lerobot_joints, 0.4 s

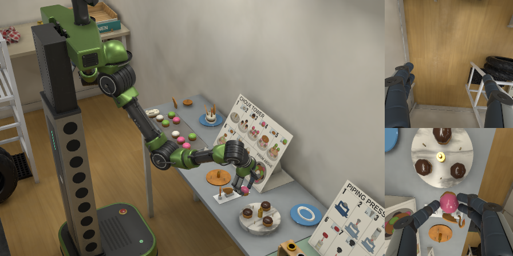R joints 59 31 88 38 -100 124, 429 -672 125, 0 1 -100, -99 -17 -1, 32, tips 0 -26 145, 12 23 146, -12 24 147. L joints 72 31 76 -42 -114 -88, 181 759 57, 0 0 -100, -100 0 0, 126, tips 0 75 145, 12 -74 147, -12 -74 147. Torso joints 575. Base. Camera -483 -1918 1444, 39 73 -55, 88 -48 -1
{"right_j1.pos": 59.3, "right_j2.pos": 30.8, "right_j3.pos": 88.3, "right_j4.pos": 38.1, "right_j5.pos": -100.0, "right_j6.pos": 124.3, "right_grip.pos": 25, "right_thumb_x.pos": 0.0, "right_thumb_y.pos": -25.6, "right_thumb_z.pos": 145.3, "right_index_x.pos": 11.5, "right_index_y.pos": 23.3, "right_index_z.pos": 146.2, "right_middle_x.pos": -11.5, "right_middle_y.pos": 23.9, "right_middle_z.pos": 146.7, "left_j1.pos": 72.4, "left_j2.pos": 31.2, "left_j3.pos": 76.0, "left_j4.pos": -42.3, "left_j5.pos": -114.4, "left_j6.pos": -88.1, "left_grip.pos": 100, "left_thumb_x.pos": 0.0, "left_thumb_y.pos": 75.2, "left_thumb_z.pos": 145.4, "left_index_x.pos": 11.5, "left_index_y.pos": -74.1, "left_index_z.pos": 146.5, "left_middle_x.pos": -11.5, "left_middle_y.pos": -74.1, "left_middle_z.pos": 146.5, "t1.pos": 575.1, "forward.pos": 0.0, "left.pos": 0.0, "turn_left.pos": 0.0}

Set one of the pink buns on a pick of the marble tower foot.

{"right_j1.pos": 64.8, "right_j2.pos": 41.1, "right_j3.pos": 68.3, "right_j4.pos": 37.5, "right_j5.pos": -92.7, "right_j6.pos": 117.2, "right_grip.pos": 14, "right_thumb_x.pos": 0.0, "right_thumb_y.pos": -23.3, "right_thumb_z.pos": 144.3, "right_index_x.pos": 11.5, "right_index_y.pos": 22.1, "right_index_z.pos": 146.1, "right_middle_x.pos": -11.5, "right_middle_y.pos": 20.9, "right_middle_z.pos": 146.0, "left_j1.pos": 72.4, "left_j2.pos": 31.2, "left_j3.pos": 76.0, "left_j4.pos": -42.3, "left_j5.pos": -114.4, "left_j6.pos": -88.0, "left_grip.pos": 100, "left_thumb_x.pos": 0.0, "left_thumb_y.pos": 75.2, "left_thumb_z.pos": 145.4, "left_index_x.pos": 11.5, "left_index_y.pos": -74.1, "left_index_z.pos": 146.5, "left_middle_x.pos": -11.5, "left_middle_y.pos": -74.1, "left_middle_z.pos": 146.5, "t1.pos": 575.1, "forward.pos": -0.1, "left.pos": 0.0, "turn_left.pos": 0.0}
